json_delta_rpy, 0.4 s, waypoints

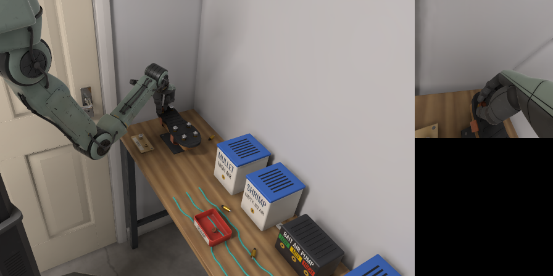R 685 104 121, 0 -1 -100, 91 42 0, 9, tips 21 43 149, 31 70 149, 8 72 149, -13 48 74. Base. Camera -297 -788 1014, 66 43 -62, 60 -79 9

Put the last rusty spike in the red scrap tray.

{"arm": {"position": {"x": 1.8, "y": -1.0, "z": 1.1}, "rotation": {"roll": 0.5, "pitch": 0.0, "yaw": 33.3}, "grip": 0.00, "thumb": {"thumb_x": -0.2, "thumb_y": 16.1, "thumb_z": -5.1}, "index": {"index_x": -0.9, "index_y": -6.4, "index_z": -1.9}, "middle": {"middle_x": -0.1, "middle_y": -6.4, "middle_z": -2.1}, "ring": {"ring_x": 0.0, "ring_y": 1.0, "ring_z": -3.0}}}
